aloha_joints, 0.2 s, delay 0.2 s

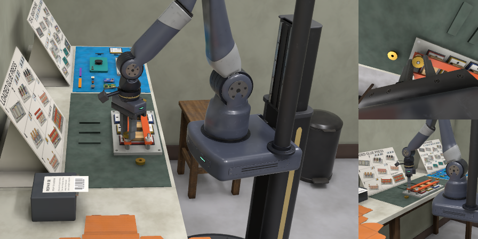R joints 4 25 113 0 43 152, 388 -23 67, 0 0 -100, 40 -92 0, 27. Torso joints 513. Base. Camera 871 1488 900, -36 -82 -44, -93 36 7
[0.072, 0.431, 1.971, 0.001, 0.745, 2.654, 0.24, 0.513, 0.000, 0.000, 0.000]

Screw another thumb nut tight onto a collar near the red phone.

[0.072, 0.432, 1.970, 0.002, 0.745, 2.939, 0.34, 0.513, 0.000, 0.000, 0.000]
